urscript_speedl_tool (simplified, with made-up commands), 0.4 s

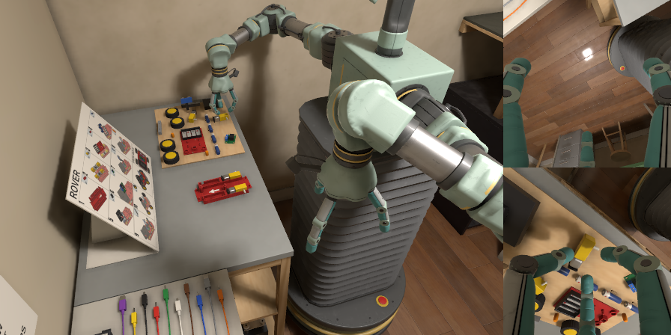R -132 763 1206, 0 100 0, 37 0 -93, 40, tips 0 -28 146, 24 14 147, -24 14 146. L 148 512 425, 0 100 0, -28 0 96, 142, tips 0 82 147, 71 -41 147, -71 -41 147. Base. Camera 825, -2 67 74, 100 2 0

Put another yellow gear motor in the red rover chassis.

right: speedl(in_tool([-0.001, 0.001, 0.058, 0.00, 0.00, -0.02]), a=5)
right: rq_move(183)
right: set_thumb([0.000, 0.000, 0.000])
right: set_index([0.000, 0.000, 0.000])
right: set_middle([0.000, 0.000, 0.000])
left: speedl(in_tool([0.000, -0.001, 0.000, 0.00, 0.00, 0.00]), a=5)
left: rq_move(0)
left: set_thumb([0.000, 0.000, 0.000])
left: set_index([0.000, 0.000, 0.000])
left: set_middle([0.000, 0.000, 0.000])
set_base([0.000, 0.000, 0.000])
